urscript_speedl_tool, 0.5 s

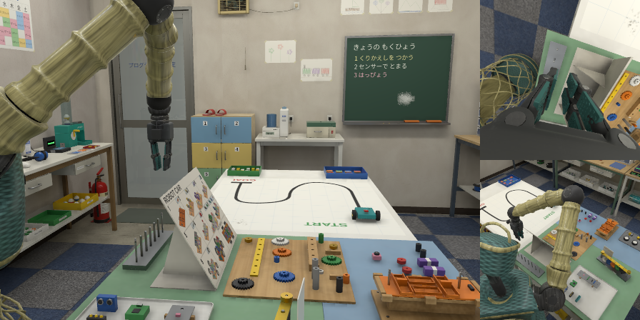R -278 280 1438, 0 100 0, 99 0 -13, 20. Base. Camera 1309, 0 18 98, 100 1 0

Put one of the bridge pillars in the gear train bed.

speedl(in_tool([-0.112, 0.232, -0.076, 0.00, 0.01, 0.00]), a=5)
rq_move(187)
set_base([0.000, 0.000, 0.000])
